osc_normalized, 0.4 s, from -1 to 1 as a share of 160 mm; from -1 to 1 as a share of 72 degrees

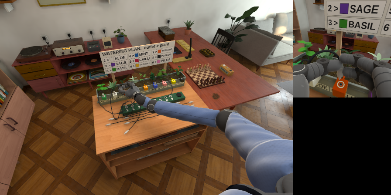R 974 49 195, 87 46 -20, 47 -88 0, 0, tips 0 -13 159, 15 4 160, -15 12 160. Base. Camera 137 -17 920, 68 -10 -73, -14 -99 0

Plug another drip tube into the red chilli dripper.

[0.016, 0.006, -0.047, 0.031, -0.010, -0.008, 1.00, 0.000, 0.006, 0.000, 0.000, 0.000, 0.000, 0.000, 0.000, 0.000, 0.000, 0.000, 0.000]
